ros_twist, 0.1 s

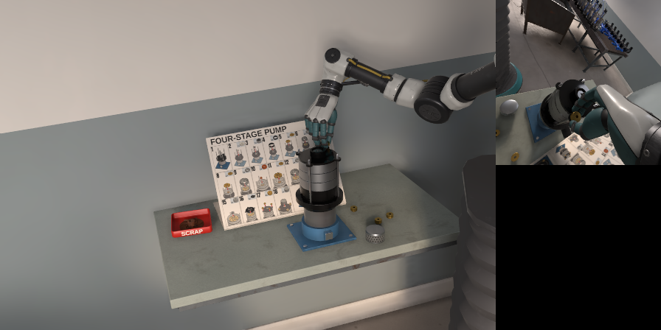R 495 -432 280, 0 0 -100, 33 94 0, 15, tips 15 31 124, 23 61 125, 7 62 125, -10 40 65, -22 39 59. Base. Camera 247 947 880, 31 -85 -43, -95 -30 -9

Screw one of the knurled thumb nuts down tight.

twist: {linear: {x: 0.002, y: 0.003, z: -0.004}, angular: {x: -0.01, y: 0.02, z: -1.64}}
gripper: {position: 0.000}
thumb: {thumb_x: 0.000, thumb_y: 0.014, thumb_z: -0.007}
index: {index_x: -0.002, index_y: -0.012, index_z: -0.005}
middle: {middle_x: 0.000, middle_y: -0.015, middle_z: -0.005}
ring: {ring_x: 0.000, ring_y: -0.002, ring_z: -0.013}
little: {little_x: 0.000, little_y: 0.000, little_z: 0.000}
cmd_vel: {linear: {x: 0.000, y: 0.000}, angular: {z: 0.00}}
